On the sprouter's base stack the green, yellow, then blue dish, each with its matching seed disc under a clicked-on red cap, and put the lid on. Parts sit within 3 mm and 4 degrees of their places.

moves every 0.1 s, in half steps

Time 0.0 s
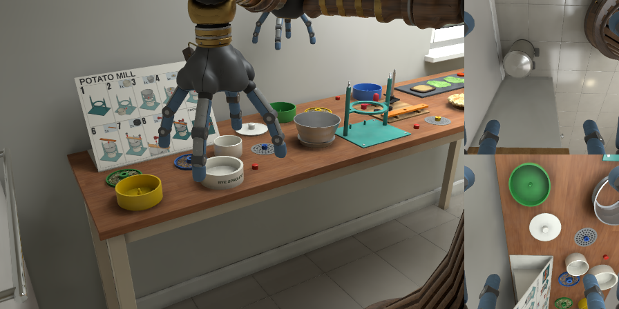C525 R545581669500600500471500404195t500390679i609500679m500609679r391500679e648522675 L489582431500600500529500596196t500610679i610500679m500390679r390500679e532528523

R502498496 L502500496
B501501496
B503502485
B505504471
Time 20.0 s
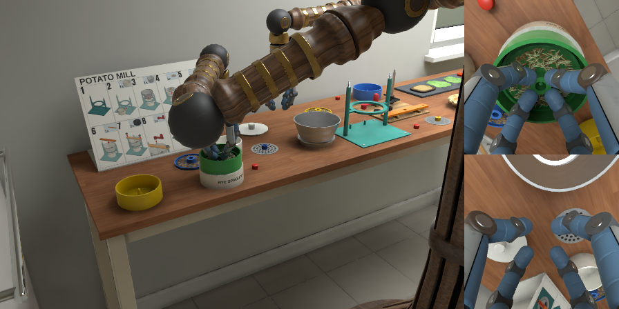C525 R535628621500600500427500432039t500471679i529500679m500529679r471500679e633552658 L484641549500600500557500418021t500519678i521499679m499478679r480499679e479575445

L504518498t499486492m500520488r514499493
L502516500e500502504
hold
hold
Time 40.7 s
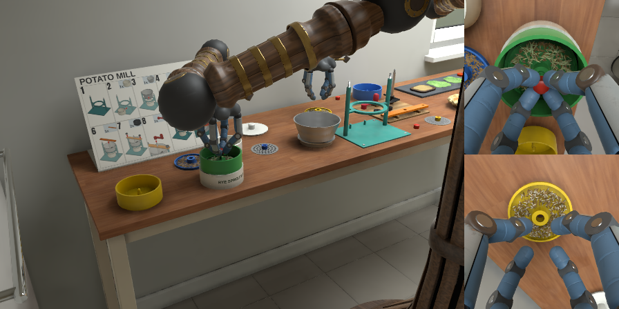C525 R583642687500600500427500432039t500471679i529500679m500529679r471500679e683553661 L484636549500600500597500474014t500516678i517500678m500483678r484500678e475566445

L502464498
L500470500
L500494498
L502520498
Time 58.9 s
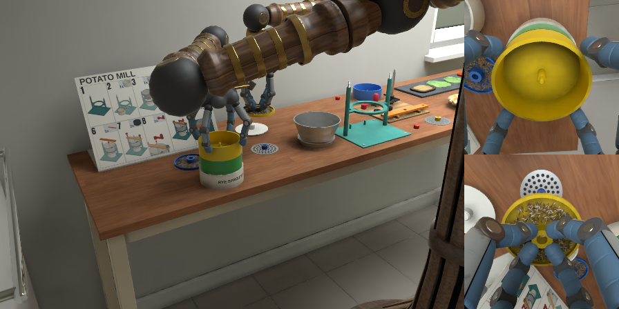C525 R515621603500600500427500432021t500480679i521500679m500520679r481499678e610549648 L484626550500600500591500459130t500575679i574500679m500426679r425501679e472557446

R497494488 L500428470t500490500i490500500m500510500r510499500
R488492473 L494438441t500488500i488500500m500512500r512500500
R473484448 L492454419t500488500i488500500m500512500r512500500
R461478427e437490460 L490468407t500488500i488500500m500512500r512500500
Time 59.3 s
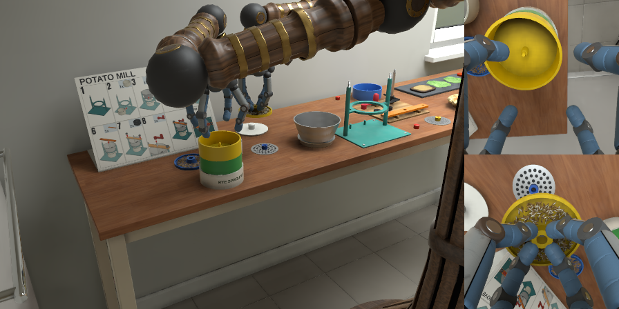C525 R512619596500600500427500432021t500480679i521500679m500520679r481499678e604549645 L483613538500600500591500459108t500563679i564500679m500436679r436500679e474551434

R452476414e427482451 L489478403t500488500i488500500m500512500r512500500
R450476410 L489482403t500487500i487500500m500513500r512500500
R450476412 L490486405t500487500i487500500m500513500r513500500e544484413
R450478412 L492490405t500487500i487500500m500513500r513500500
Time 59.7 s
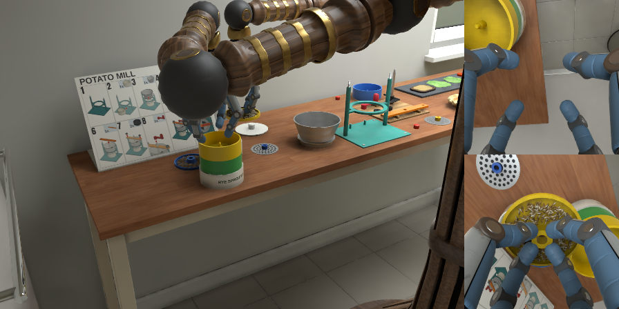C525 R500614576500600500427500432021t500480679i521500679m500520679r481499678e588546633 L479609516500600501591500459076t500547679i549500679m500452679r450500679e484548412

R448482410e429486427 L493498403t500487500i487500500m500513500r513500500
R450488408 L491504403t500487500i487500500m500513500r513500500
R454500413 L490516413t500489500i486500500m500513500r513500500
R459514425 L493526431t500494499i493500499m500507499r506500499
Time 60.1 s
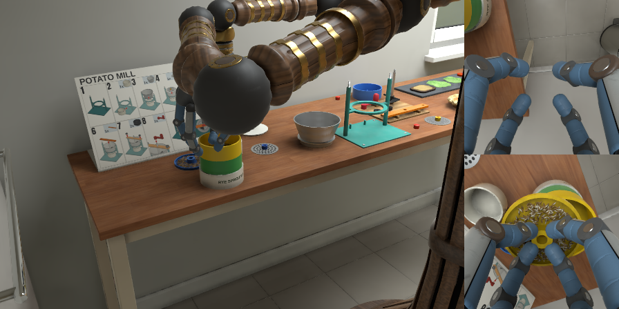C525 R488612556501600500426500432021t500480679i521500679m500520679r481499678e574544616 L477610495500600501591500459044t500531679i533500680m500467680r466500680e499548393

R473522456 L497528460t500496499i494500499m500506499r507500499
R491524483e488510477 L501524486t500496499i495500498m500505498r505500498
R500516500t501513493i481498490r515501492e497506492 L504512498t500493497i489500495m500511495r511500495
R504504502e498502496 Lt500501500i499500500m500501500r501500500
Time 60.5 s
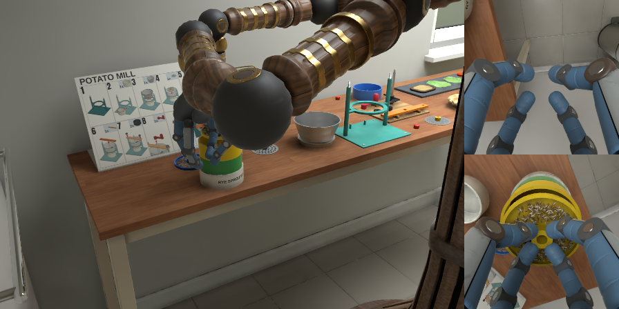C525 R484617550500600500426500432021t500480679i521500679m500520679r481499678e570546610 L476616490500600500591500459030t500525678i525500677m500475677r474500677e504551389

Lt500503501
Li505500503
Lt500501501
L502500500
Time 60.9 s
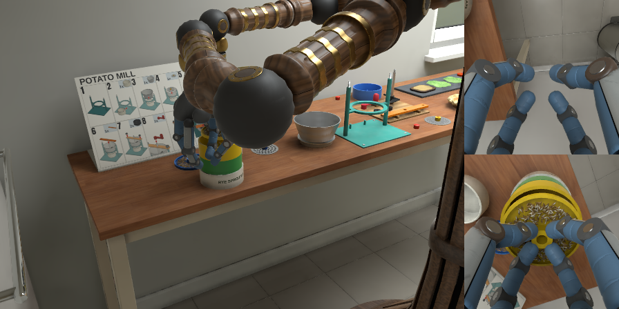C525 R484617550500600500427500432021t500480679i521500679m500520679r481500678e570546610 L476616489500600500591500459034t500527679i527500679m500474678r473500678e504550389

R502504500
R500514500
R500522500
R502526500t501513493i481498489m502484492
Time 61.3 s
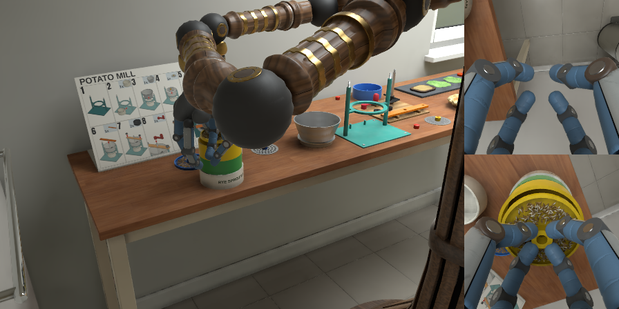C525 R483621550500600500427500432021t500480679i521500679m500520679r481500678e570547609 L476616490500600500591500459034t500527679i527500679m500474678r473500678e504551389

R504526500t501513493
R504522500t501513492
R504518500t501513492
R504518500t501513493m502483491
